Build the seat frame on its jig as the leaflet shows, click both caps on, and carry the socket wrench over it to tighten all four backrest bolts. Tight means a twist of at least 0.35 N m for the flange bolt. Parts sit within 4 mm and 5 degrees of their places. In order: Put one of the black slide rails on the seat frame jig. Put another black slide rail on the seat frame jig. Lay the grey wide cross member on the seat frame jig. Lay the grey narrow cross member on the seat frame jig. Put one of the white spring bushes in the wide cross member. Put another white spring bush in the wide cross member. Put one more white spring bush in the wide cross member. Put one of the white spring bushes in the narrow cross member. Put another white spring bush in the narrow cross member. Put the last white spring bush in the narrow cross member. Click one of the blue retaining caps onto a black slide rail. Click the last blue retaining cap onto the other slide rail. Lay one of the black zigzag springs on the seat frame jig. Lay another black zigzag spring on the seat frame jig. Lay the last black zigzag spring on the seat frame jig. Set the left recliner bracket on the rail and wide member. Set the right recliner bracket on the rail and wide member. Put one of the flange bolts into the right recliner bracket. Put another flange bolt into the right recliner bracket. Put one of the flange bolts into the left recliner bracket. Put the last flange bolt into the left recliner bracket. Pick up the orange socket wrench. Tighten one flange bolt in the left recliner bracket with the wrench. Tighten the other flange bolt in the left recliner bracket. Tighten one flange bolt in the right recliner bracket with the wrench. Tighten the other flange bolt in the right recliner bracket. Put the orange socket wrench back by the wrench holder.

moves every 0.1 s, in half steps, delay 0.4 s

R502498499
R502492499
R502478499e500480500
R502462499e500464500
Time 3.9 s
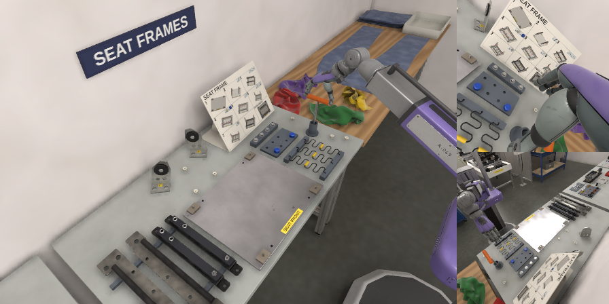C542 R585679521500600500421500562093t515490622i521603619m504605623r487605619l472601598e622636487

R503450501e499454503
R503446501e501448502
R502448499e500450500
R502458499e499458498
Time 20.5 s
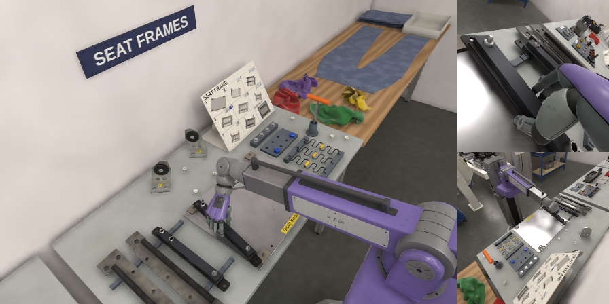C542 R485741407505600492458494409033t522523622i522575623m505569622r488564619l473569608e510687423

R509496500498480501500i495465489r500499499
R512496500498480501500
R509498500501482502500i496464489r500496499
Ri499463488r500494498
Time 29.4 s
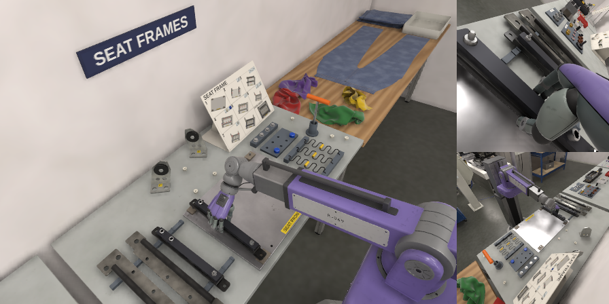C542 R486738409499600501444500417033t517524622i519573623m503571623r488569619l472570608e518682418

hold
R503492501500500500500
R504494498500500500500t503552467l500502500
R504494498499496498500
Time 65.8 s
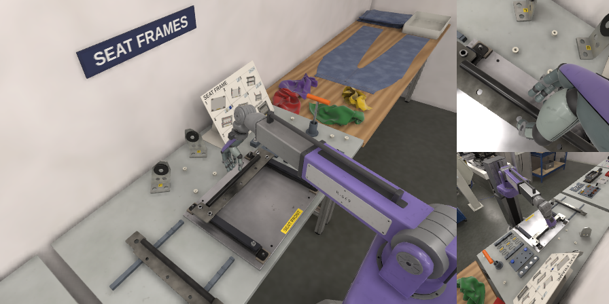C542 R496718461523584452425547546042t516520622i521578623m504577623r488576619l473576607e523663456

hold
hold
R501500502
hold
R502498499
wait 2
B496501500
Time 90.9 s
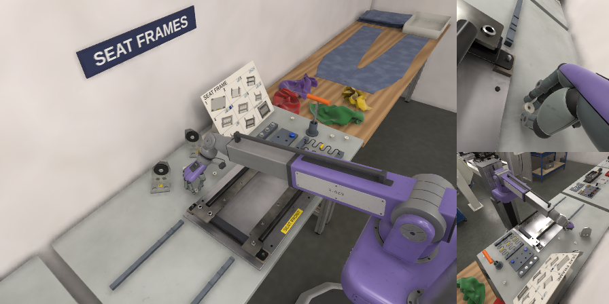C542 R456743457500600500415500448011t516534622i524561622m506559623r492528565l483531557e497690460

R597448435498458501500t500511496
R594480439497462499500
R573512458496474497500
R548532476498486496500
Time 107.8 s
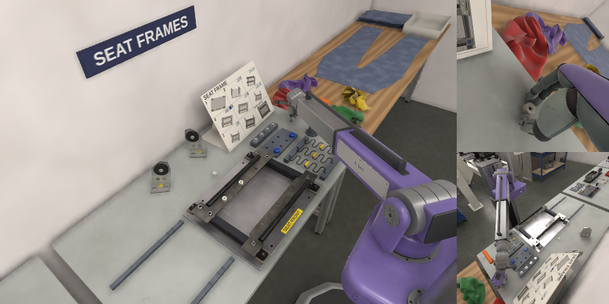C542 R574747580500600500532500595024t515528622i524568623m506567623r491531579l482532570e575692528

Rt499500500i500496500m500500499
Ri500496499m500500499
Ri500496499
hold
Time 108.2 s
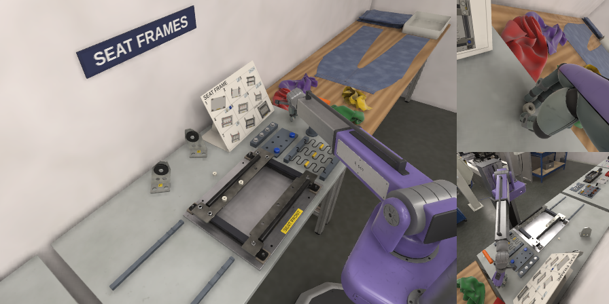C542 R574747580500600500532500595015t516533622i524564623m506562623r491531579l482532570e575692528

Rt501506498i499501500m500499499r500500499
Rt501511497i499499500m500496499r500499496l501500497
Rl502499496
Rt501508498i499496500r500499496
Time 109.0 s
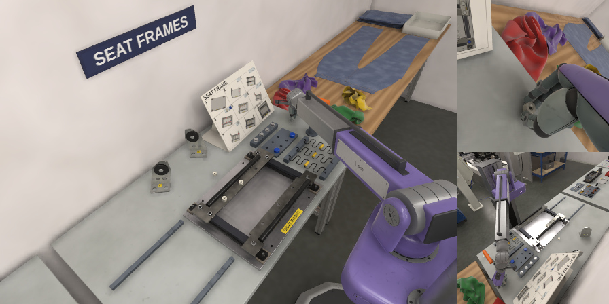C542 R574747580500600500532500595011t515535622i524561623m506562623r491531576l482532568e575692528

Rt500508497r500499496l501500497
Rr500499496l501500497
Rr500499496l500500498
R498484496r500499496l500500498
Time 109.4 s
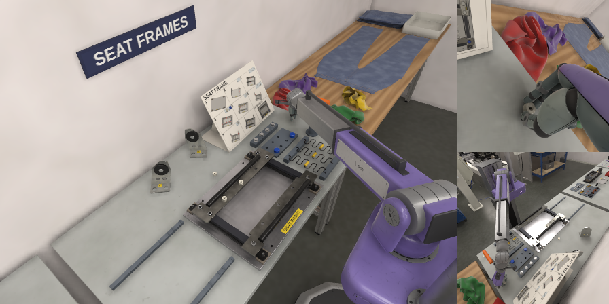C542 R574747580500600500532500595011t515534622i524560622m506561622r492530572l483530563e575692528

R491458491500502500500t500509497r500500496
R476440470500504500500m500495498l500501499
R460434435500508500500i499496499r500500497
R448444405500512500500r500500497
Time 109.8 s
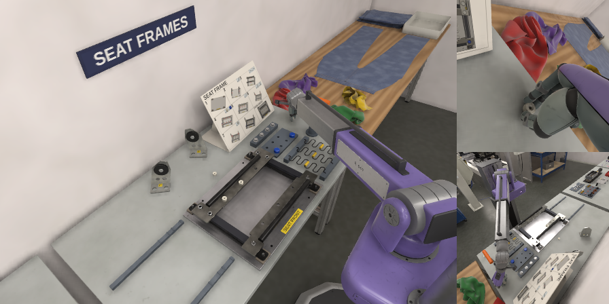C542 R574747580500600500532500595011t515534622i524560622m506561622r492528569l484530559e575692528

R440450387500514500500t501510497m499494498
R438460379500514500500r500501498
R436464375498514501500l501500500
R437468377498516501500
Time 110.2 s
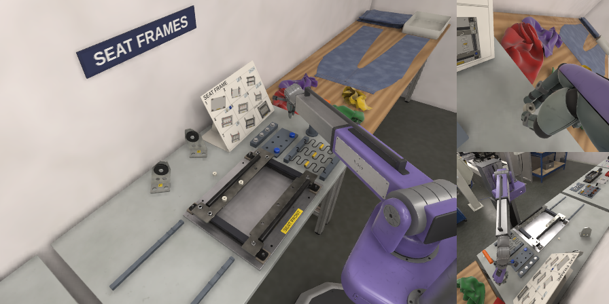C542 R570737574500600500535500594011t515534622i524560622m506561622r492528566l483531557e570683522

R437468377497516499500
R436474375497514499500
R434478376497514499500
R434484376498516501500
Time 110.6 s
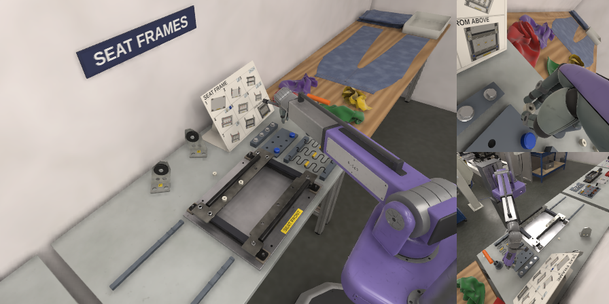C542 R557729550500600501544499590010t515535622i523560622m506560623r492529564l483531557e558676500

R436488375498516501500
R435494374498516501500
R435500374497514499500t499509497i499495499
R438510379497514499500
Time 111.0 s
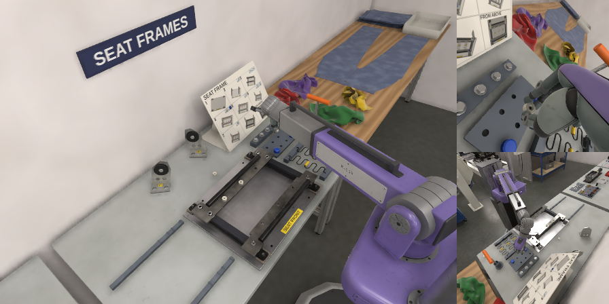C542 R546724528500600501552500585010t515535622i523560622m506560623r492529564l483531556e545671478

R440518387498514501500
R449522403498512501500
R461520425497508499500
R476516452497506499500
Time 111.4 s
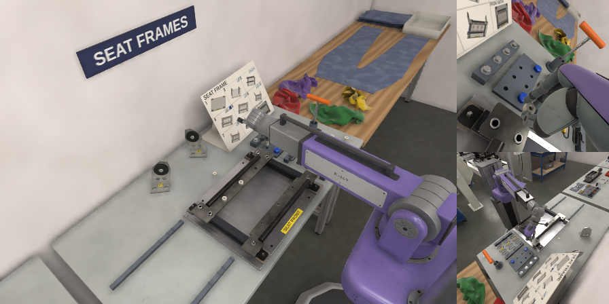C542 R531722500500600501562499578010t515535622i523560622m506560623r492529564l483531556e533670457

R488508479
hold
R503498501498500501500
R503498501
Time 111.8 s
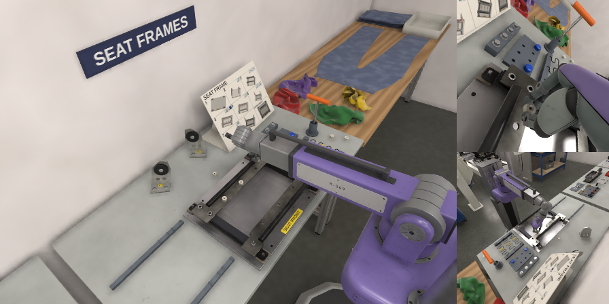C542 R520726480500600501569499573010t514535622i523559622m506560623r492529564l483531556e523673441

hold
hold
R503500501
hold
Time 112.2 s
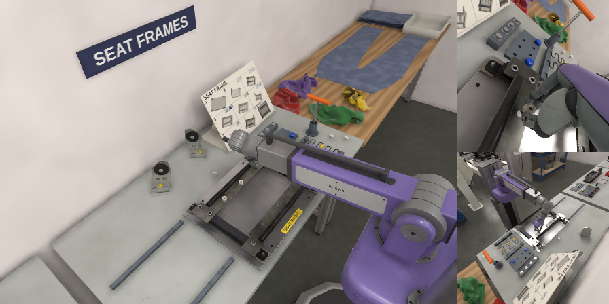C542 R519727477500600500570499572010t514535622i523559622m506560623r492529564l483531556e522674439

hold
R503498501
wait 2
R500510500
R499522498
R499526498i500496499m500494497
R502522499
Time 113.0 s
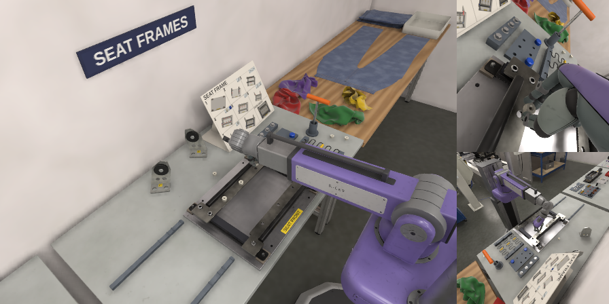C542 R519727477500600500570500572010t514535622i523559622m506560623r492529564l483531556e522674440

R501512502
hold
hold
Rt501506498i499499500m500496498
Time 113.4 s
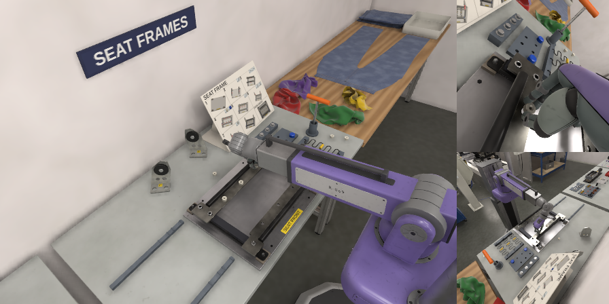C542 R518731477500600500570500572010t514535622i524559622m506560622r492529564l483531556e521677439

Rl500500501
R502498499t500503499i500499500m500498499
Rt500501500i500499500m500500501r501500500l501500500
R502496499t499500500i501500500m500501500r500499500l501500500
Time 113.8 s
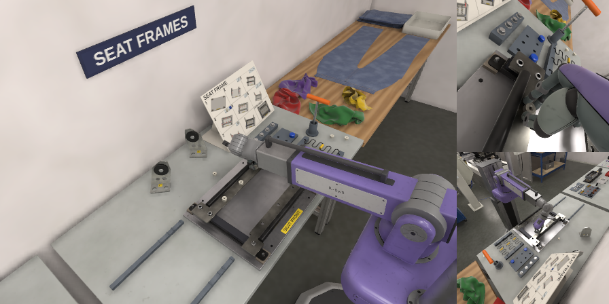C542 R518732477500600500570500572010t514535622i524559622m506560622r492529564l483531556e521678440

Rt500499500i500501500r499500500
R503490501m500501499r499500500
R503480501t500499500i500502501m500501500
R502466499t500496499i500506500m500505500l500500501
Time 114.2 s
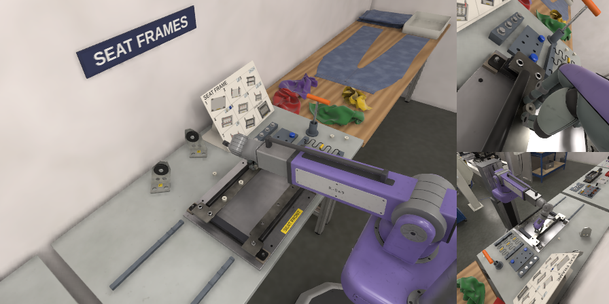C542 R518732477500600500570500572012t514533622i524560622m506561623r493529564l483531556e521678440

R502454499t500494500i500508501m500508501r500501506l499500505
R502458499t501495500i500506500m500506500l500499507
R503476501m501503500l500501507
Rr499500503l500500504
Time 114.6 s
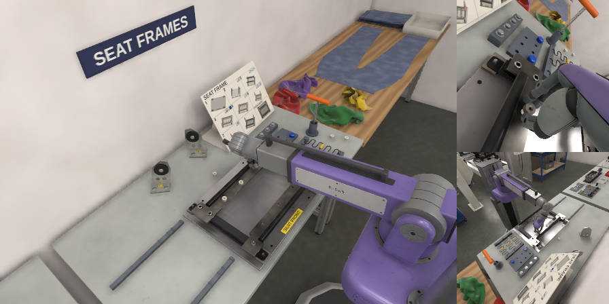C542 R519730477500600500570500572015t514532622i524561623m506562622r492529565l483531556e521677440

Rr499501503l500500505
Rr499501503l500500505
Rr500501503
Rr500501503 B492500500
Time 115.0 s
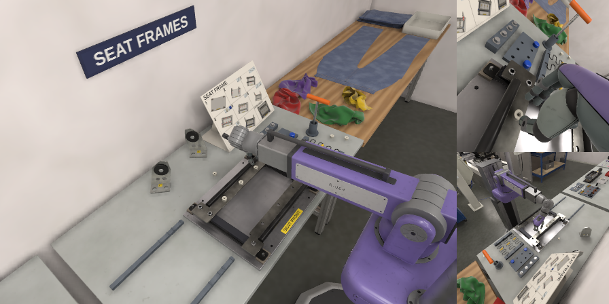C542 R519723477500600500570500572026t515527622i524568623m506569622r492530571l483531563e522671439

Rr500501503l500501502 B477500500
R505496497l500501502 B461501500
Rl500501502 B450501500
Rl500501502 B443501500
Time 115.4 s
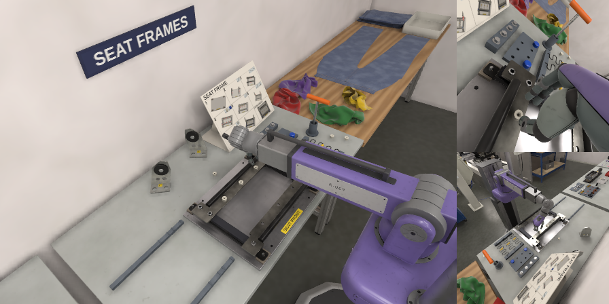C542 R519723477500600500570500572027t515527622i524568623m507569622r491531575l482531567e522671439

B444501500
B450501500
B463501500
B478501500
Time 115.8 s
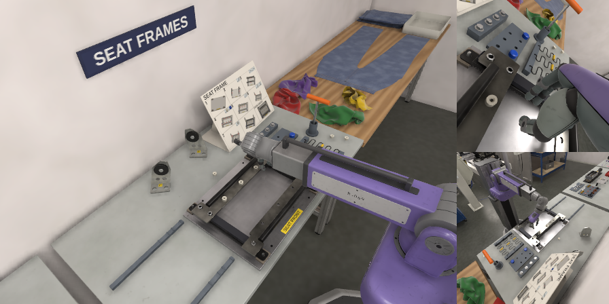C542 R532723467500600500570500572027t515527622i524568623m507569622r491531578l482532569e533670430

hold
hold
hold
hold
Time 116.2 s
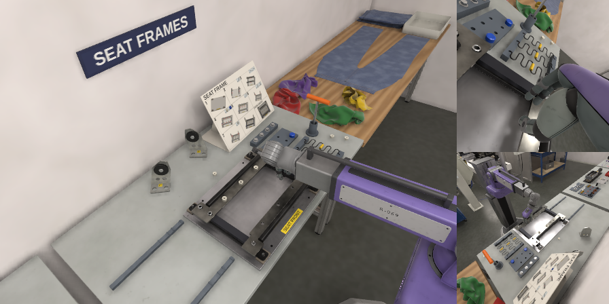C542 R545723456500600500570500572027t515527622i524568623m507569622r491532578l482532570e548671418

hold
R480492509500490500500t500497500i500503500m500502500
R453488519500478500500
R425486530500466500500
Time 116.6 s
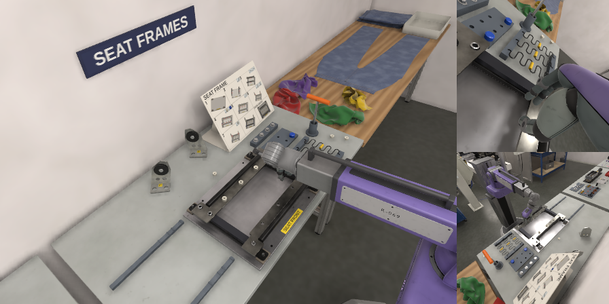C542 R546723455500600500570500572027t515527622i524568623m507569622r491532578l482532570e549671417

R407484535500458500500
R392484541501452502500
R387486544501448502500
R384488546501446502500
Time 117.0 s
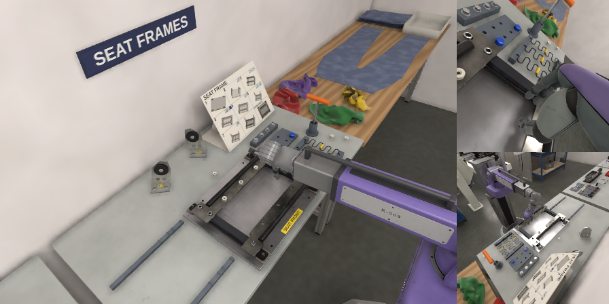C542 R540722457500600500562500578031t515524622i524571623m507570622r491532578l482532570e547670418

R384492546499446503500
R383498544499446503500
R384508546502446504500
R387524544502446504500
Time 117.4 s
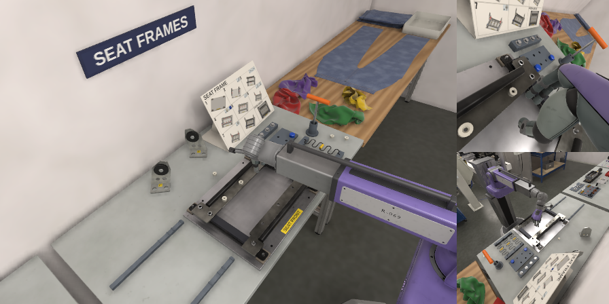C542 R518719466501600500532500595032t515524622i524571623m507571622r491532578l482532570e534668423

R394542540500450504500
R409556534499458503500
R429562528499466503500
R453558519502476504500
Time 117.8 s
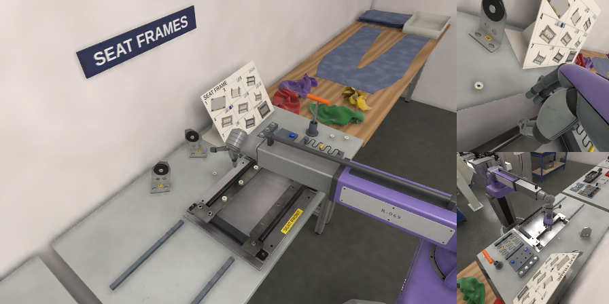C542 R494720475501600500495500600032t515524622i524571623m507571622r491532578l482532570e520668432

R476550511502486504500
R491530505
hold
R502498499
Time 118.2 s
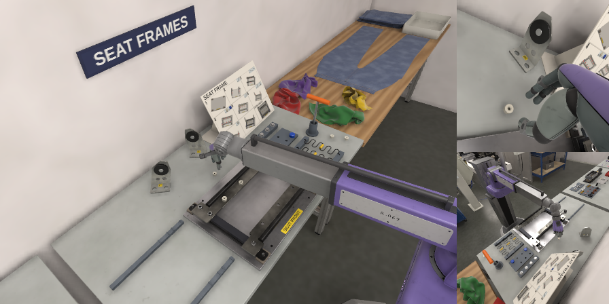C542 R477730481501600499470501595032t515524622i524571623m507571622r491532578l482532570e509677441

hold
hold
hold
hold
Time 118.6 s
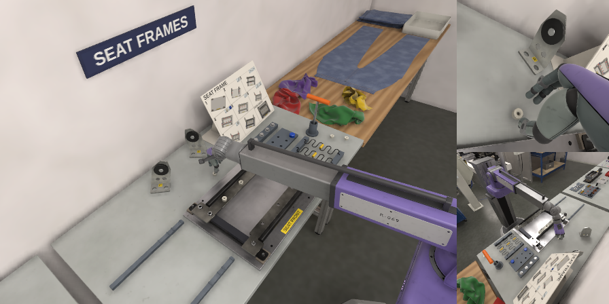C542 R474737482500600500464500593032t515524622i524571623m507571622r491532578l482532570e507683443

hold
R504496500
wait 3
R498522501
R496544502
R498548501
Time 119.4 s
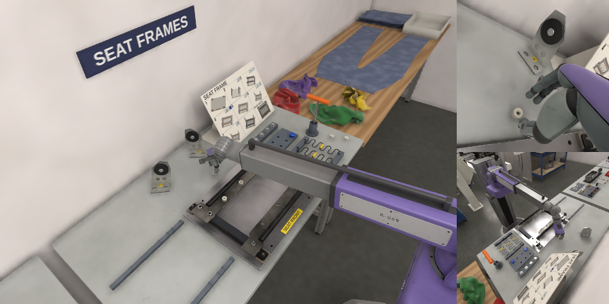C542 R474737482500600500464500593032t515524622i524571623m507571622r491532578l482532570e508683443

R502536499
R504516498
R502504499
hold
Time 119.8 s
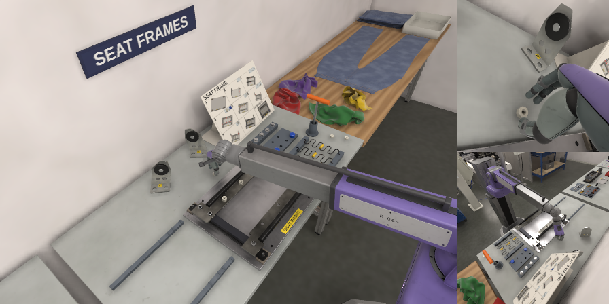C542 R473742483500600500464500593032t515524622i524571623m507571622r491532578l482532570e507687443

hold
hold
Rt500505500i500498500m500498500
R504498500t500506500i500496500m500496500
Rt500506500
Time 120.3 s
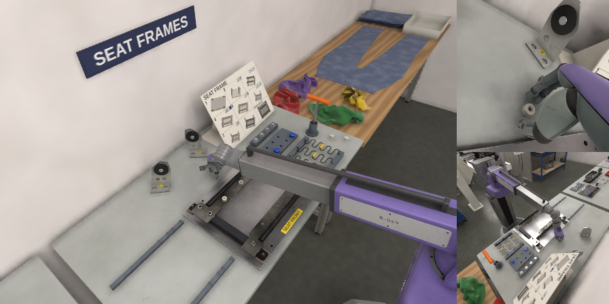C542 R473747482500600500464500593032t515524622i524571623m507571622r491532578l482532570e507691443

Rt500505500i500496500m500496500
Rt500505500i500496500m500496500
Rt500504500i500496500m500496500
Rt500504500i500496500m500496501
Rt500504500i500496500m500496501
Rt500502500i500496499m500498500
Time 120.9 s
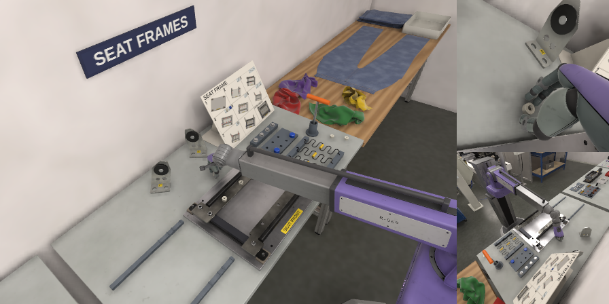C542 R474747482500600500464500593023t515529622i524568623m507567622r491532578l482532570e507692443

Rt500499499i499495499m500501499
Rt500504498i499499500m500497499
Rt501510496i499498499m500494498r500499497l501500498
Rt501511497r500499496l502499496
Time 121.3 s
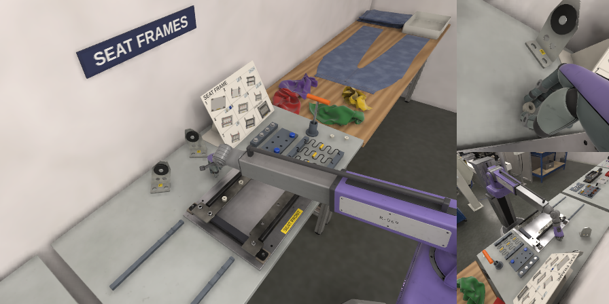C542 R474747482500600500464500593014t515534622i524563623m507563623r491532578l482532570e507692443

Ri500497499
Rm499494498r500499496l502499496
R502494499r500499496l501499496
R504472498r500499496l501499496
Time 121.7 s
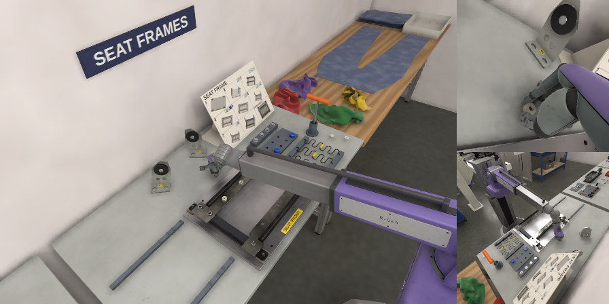C542 R474747482500600500464500593012t515534622i524561623m507562623r491532578l482532570e507692443

R506444494r500499496l501499496
R516418480500506500500r500499496l501500497
R528408460500514500500
R543410433500522500500m500493497r500499496l500501498
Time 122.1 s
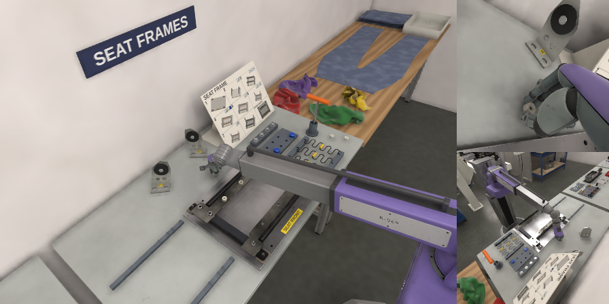C542 R474746482500600500464500593011t516535622i524561622m506562623r492530574l483531564e507691443

R554422416500528500500t500510497m500492497r500499496
R564446401497534499500t500511496i499496499r500499496l500500498
R570468391497538499500m499491497r500500496l500500498
R572488390499538498500
